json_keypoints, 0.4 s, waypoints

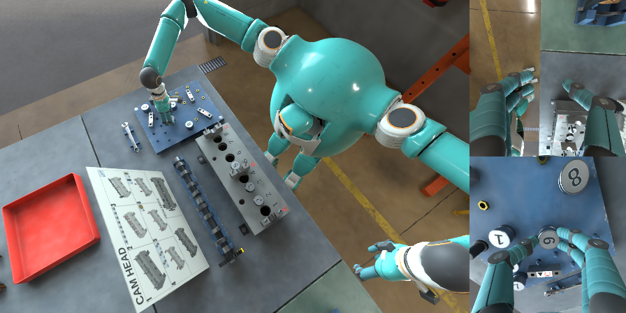R 399 -463 37, 0 0 -100, 66 75 0, 26, tips 0 -22 145, 12 22 146, -12 22 147. L 380 384 211, 0 1 -100, 97 -26 -1, 46, tips 0 33 146, 12 -31 147, -12 -31 147. Base. Camera 597 123 822, -29 -29 -91, -68 73 -1
{"right": {"points": [399.6, -463.6, 157.5, 383.6, -480.6, 37.5, 414.5, -445.9, 37.4], "thumb": [0.0, -21.6, 145.5], "index": [11.5, 21.8, 146.4], "middle": [-11.5, 22.0, 146.8]}, "left": {"points": [381.0, 382.7, 331.3, 412.4, 375.2, 211.1, 348.5, 392.2, 211.5], "thumb": [0.0, 32.7, 145.8], "index": [11.5, -30.5, 146.7], "middle": [-11.5, -30.5, 146.7]}, "base": [0.0, 0.0, 0.000]}

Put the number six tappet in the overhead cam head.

{"right": {"points": [400.3, -435.6, 227.5, 387.6, -444.9, 107.5, 412.4, -425.1, 107.5], "thumb": [0.0, -8.5, 140.7], "index": [11.5, 12.0, 143.5], "middle": [-11.5, 10.1, 143.0]}, "left": {"points": [379.8, 382.6, 330.5, 411.3, 375.0, 210.3, 347.3, 392.1, 210.7], "thumb": [0.0, 32.7, 145.9], "index": [11.5, -30.9, 146.8], "middle": [-11.5, -30.9, 146.8]}, "base": [-0.3, -0.3, 0.000]}
